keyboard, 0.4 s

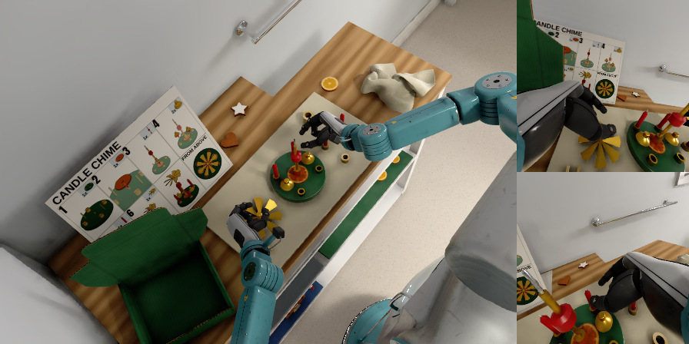R -4 1058 643, -76 65 -5, -4 3 100, 14, tips 15 27 124, 16 67 126, 6 43 74. L -130 1044 439, 34 59 74, 91 0 -42, 16, tips 15 -25 124, 15 -68 125, 7 -44 74. Base. Camera 2027, -11 88 46, 99 12 0

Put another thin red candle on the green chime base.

R> d57 r2 w20 i1 e5 l9 L> x1
